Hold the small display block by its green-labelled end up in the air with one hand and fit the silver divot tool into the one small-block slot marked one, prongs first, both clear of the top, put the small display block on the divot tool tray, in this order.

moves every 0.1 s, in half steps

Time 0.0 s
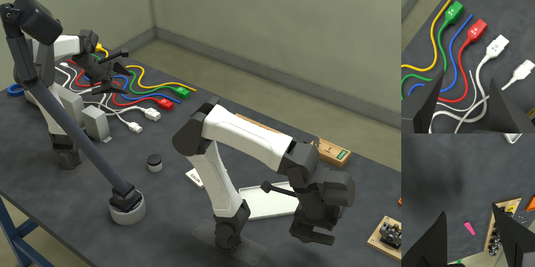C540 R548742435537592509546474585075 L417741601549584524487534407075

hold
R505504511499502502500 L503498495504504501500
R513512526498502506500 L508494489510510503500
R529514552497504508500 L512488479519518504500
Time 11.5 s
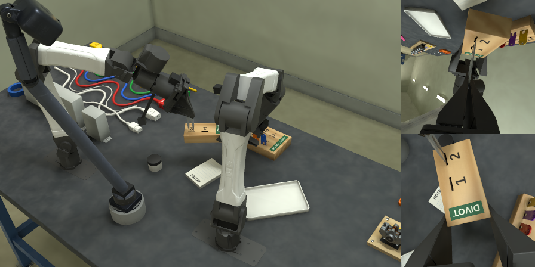C540 R493740528441580510514498599061 L478720526584554494507501600001

L543480494
L552496495
L550506496
L545508495502502497500
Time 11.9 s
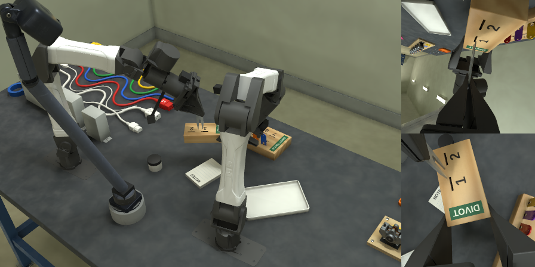C540 R493740528441580510514498599061 L485720525583555494507501600001

L532500496
hold
L514488498499500494500
hold
hold
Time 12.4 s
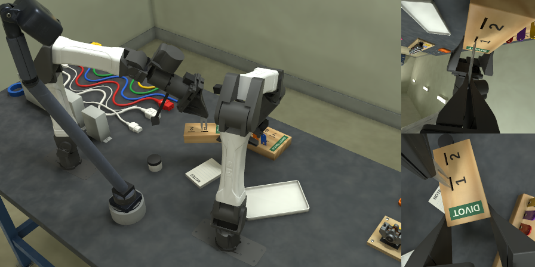C540 R493740528441580510514498599061 L487721525584555494507500600001

L506496499502502494500
L500500500
L498506499503502495500
L494510501
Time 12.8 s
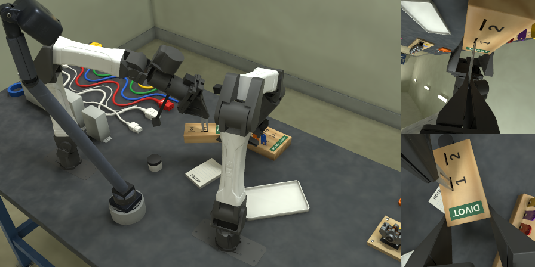C540 R493740528441580510514498599061 L487722525584554494508499600001

L496512502
L498514499500500497500
L500526497498500499500
L500536500497498500500
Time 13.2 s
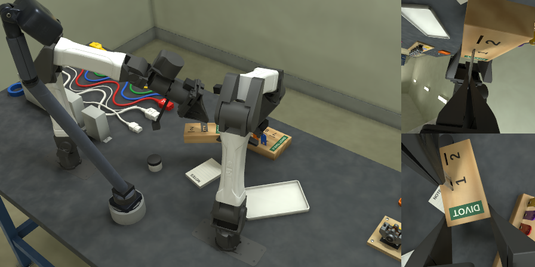C540 R493740528441580510514498599061 L487726525584554494508499600001

L500534497
L502528497
L502522501
hold
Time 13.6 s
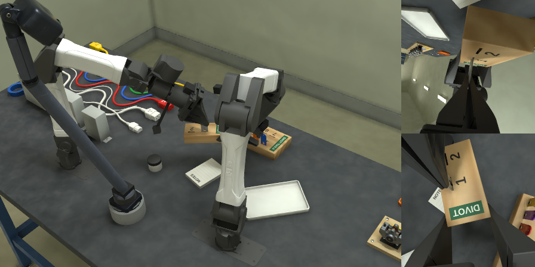C540 R493740528441580510514498599061 L487729525584553494507500600001

L500516497
hold
L500514500498500503529
hold
L500514497
